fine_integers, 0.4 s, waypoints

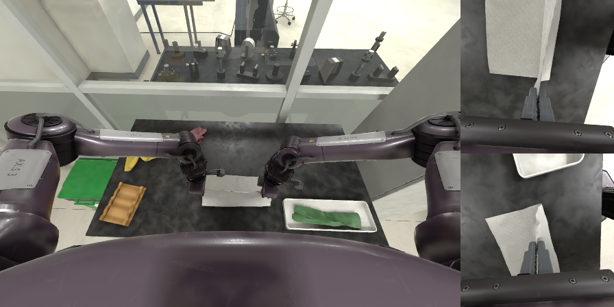R 371 -139 927, -1 9 -100, -98 19 2, 2. L 381 118 927, -2 0 -100, -100 3 2, 2. Base. Head 0 58. Camera 125 0 1622, 53 0 -85, 0 -100 0
37087,-13904,92719,-19672,23752,1195,238,38059,11792,92677,21782,-22394,-246,192,0,0,0,4,10106

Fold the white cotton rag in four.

40189,-14408,90470,-18706,25004,1077,0,41575,11428,90455,21524,-22376,-541,0,-5,-1,0,8,10107
